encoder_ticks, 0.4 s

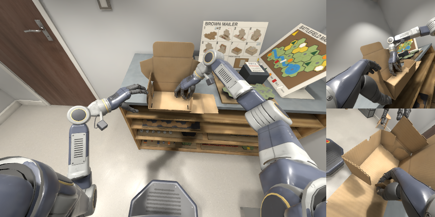R joints 20 74 -63 51 84 -88 -65, 592 -110 876, 2 -18 -98, -2 98 -18, 23, tips 18 48 122, 21 62 125, 3 110 123, -13 110 120, -29 108 100. L joints 71 18 -56 114 80 -67 -38, 465 131 958, 38 -61 -69, -58 42 -69, 86, tips 15 3 125, 21 -97 126, 4 -100 125, -12 -97 122, -28 -97 106. Torso joints 511. Base. Head 3 51. Camera 107 5 1366, 62 4 -78, 6 -100 0
2270,2895,1329,2623,3009,1049,1307,23,18,48,122,21,62,125,3,110,123,-13,110,120,-29,108,100,2860,2247,1413,3346,2963,1287,1617,86,15,3,125,21,-97,126,4,-100,125,-12,-97,122,-28,-97,106,511,0,0,2048,2087,2634

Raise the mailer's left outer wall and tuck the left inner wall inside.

2261,2896,1319,2610,3002,1045,1304,8,17,61,116,21,52,122,4,109,124,-13,110,120,-29,109,100,2847,2040,1366,3419,2775,1354,1613,87,15,4,125,21,-97,126,4,-99,125,-13,-98,122,-28,-97,106,510,0,0,2048,2087,2633
